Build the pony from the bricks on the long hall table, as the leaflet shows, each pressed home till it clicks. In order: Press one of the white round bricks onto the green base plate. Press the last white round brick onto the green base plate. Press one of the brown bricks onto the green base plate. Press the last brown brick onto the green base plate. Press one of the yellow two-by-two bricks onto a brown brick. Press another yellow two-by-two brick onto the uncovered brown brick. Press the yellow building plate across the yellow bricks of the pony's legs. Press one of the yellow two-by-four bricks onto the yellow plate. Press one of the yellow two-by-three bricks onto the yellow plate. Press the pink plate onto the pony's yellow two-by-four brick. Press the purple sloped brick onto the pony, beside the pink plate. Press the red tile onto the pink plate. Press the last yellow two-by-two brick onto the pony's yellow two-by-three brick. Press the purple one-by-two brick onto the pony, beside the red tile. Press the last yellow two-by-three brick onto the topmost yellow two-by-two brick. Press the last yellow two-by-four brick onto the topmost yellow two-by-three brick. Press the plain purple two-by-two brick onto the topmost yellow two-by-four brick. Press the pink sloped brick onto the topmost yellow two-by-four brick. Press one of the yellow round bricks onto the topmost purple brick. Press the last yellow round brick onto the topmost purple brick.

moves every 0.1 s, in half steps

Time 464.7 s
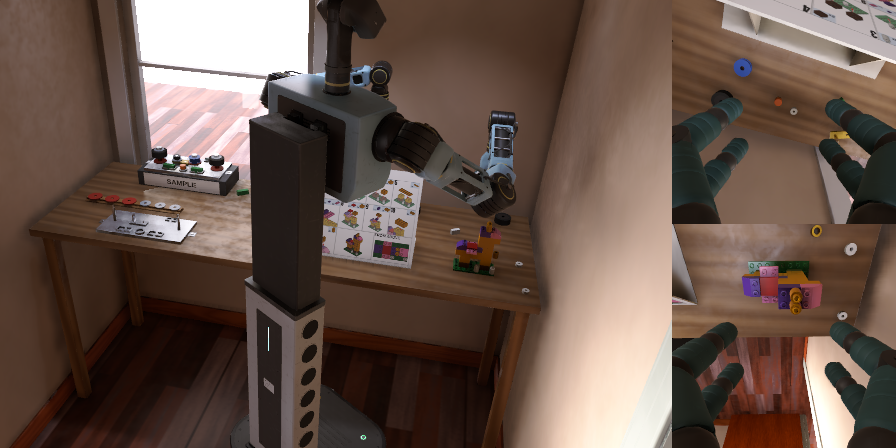C530 R631713655500600491598498480069t519457631i519543631m481543631r481457631e611679589 L549698715501600500400501491062t518539631i519461631m481462631r481538631e474662722

done
